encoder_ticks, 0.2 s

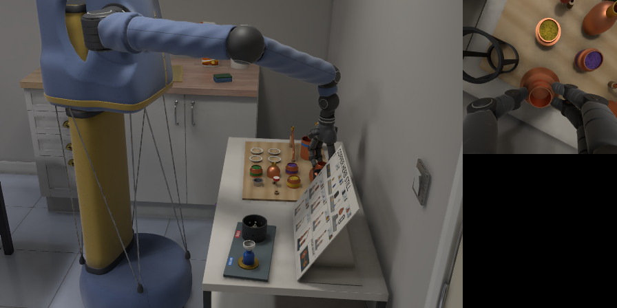R joints 94 13 -117 77 -65 9 23, 865 -6 81, 0 0 -100, -69 73 0, 42, tips 0 -33 176, 15 31 178, -15 31 178. Torso joints 780. Base. Camera 1086 -1845 994, -28 86 -43, 95 32 2
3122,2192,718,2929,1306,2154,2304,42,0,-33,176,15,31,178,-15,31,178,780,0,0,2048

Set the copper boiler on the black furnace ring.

3124,2192,719,2930,1304,2156,2305,27,0,-9,168,15,11,173,-15,13,173,780,0,0,2048
